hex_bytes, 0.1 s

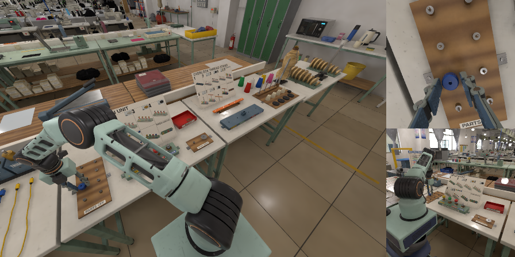R -560 681 274, -1 100 1, 83 0 55, 40. Base. Camera 725, 0 71 70, 100 0 0

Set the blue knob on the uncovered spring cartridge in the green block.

800800800800800800D09800800800
